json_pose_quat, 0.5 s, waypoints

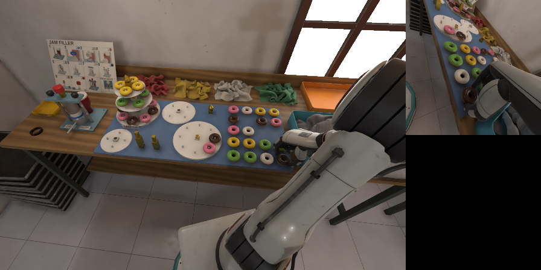R 366 -324 35, 0 0 -100, 92 38 0, 34, tips 21 27 176, 22 104 178, 9 62 98, -14 58 87, -30 57 79. Base. Camera 16 137 726, 63 -15 -76, -23 -97 0
{"arm": {"position": [0.366, -0.324, 0.035], "rotation": [0.000, -0.557, -0.831, -0.001], "gripper": 0.034, "thumb": [0.021, 0.027, 0.176], "index": [0.022, 0.104, 0.178], "middle": [0.009, 0.062, 0.098], "ring": [-0.014, 0.058, 0.087], "little": [-0.030, 0.057, 0.079]}, "base": [0.000, 0.000, 0.000]}

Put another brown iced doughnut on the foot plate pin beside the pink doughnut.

{"arm": {"position": [0.381, -0.318, 0.069], "rotation": [0.000, -0.570, -0.822, -0.001], "gripper": 0.018, "thumb": [0.021, 0.031, 0.176], "index": [0.022, 0.100, 0.178], "little": [-0.029, 0.057, 0.079]}}
